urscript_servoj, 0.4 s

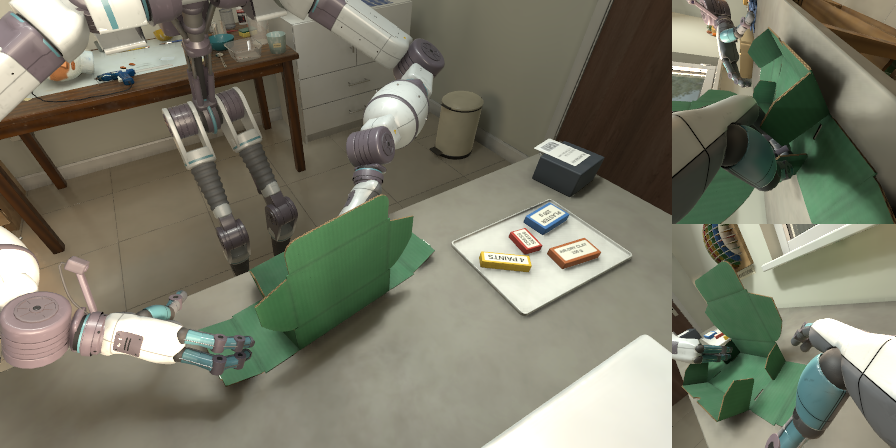R joints 57 66 -50 93 134 -40 -18, 669 -292 855, -21 78 -60, 95 30 6, 119, tips 22 -36 139, 30 150 139, 5 151 140. L joints 69 43 -67 112 32 -38 -31, 721 32 821, 73 2 -68, -4 100 0, 0, tips 21 -47 152, 30 -64 154, 6 -67 154. Torso joints 455. Base. Camera 1101 -300 1420, -61 39 -69, 58 82 -5
servoj([1.0018, 1.1527, -0.8772, 1.6250, 2.3463, -0.7029, -0.3140]) # right
rq_move(0) # right
set_thumb([0.022, -0.036, 0.139]) # right
set_index([0.030, 0.150, 0.139]) # right
set_middle([0.005, 0.151, 0.140]) # right
servoj([1.2071, 0.7576, -1.1700, 1.9544, 0.5558, -0.6609, -0.5437]) # left
rq_move(255) # left
set_thumb([0.021, -0.047, 0.152]) # left
set_index([0.030, -0.064, 0.154]) # left
set_middle([0.006, -0.067, 0.154]) # left
set_torso([0.455])
set_base([0.000, 0.000, 0.0000])

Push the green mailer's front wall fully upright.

servoj([0.9759, 1.1377, -0.8706, 1.5955, 2.3807, -0.6828, -0.3153]) # right
set_thumb([0.021, -0.036, 0.139]) # right
set_index([0.029, 0.150, 0.139]) # right
set_middle([0.006, 0.150, 0.140]) # right
servoj([1.2054, 0.7556, -1.1744, 1.9492, 0.5584, -0.6620, -0.5446]) # left
set_thumb([0.027, -0.066, 0.146]) # left
set_index([0.029, -0.049, 0.147]) # left
set_middle([0.006, -0.063, 0.152]) # left
set_base([0.000, 0.000, -0.0002])
